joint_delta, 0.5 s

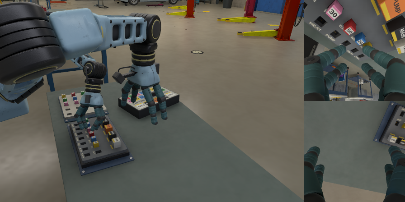R joints 26 121 -18 123 -61 84 110, 332 -397 273, 0 0 -100, 0 100 0, 112, tips 19 -66 131, 19 66 131, -19 66 131, -19 -66 131. L joints 86 7 -104 94 -70 62 24, 307 -110 82, -36 -27 -89, 59 -81 0, 27, tips 18 21 131, 19 -22 131, -19 -21 131, -19 21 131. Torso joints 711. Base. Camera -56 -840 599, 61 64 -46, 73 -68 2

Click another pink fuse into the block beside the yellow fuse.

L492523511461530643211501t500500500i500500500m500500500r500500500 B500500500
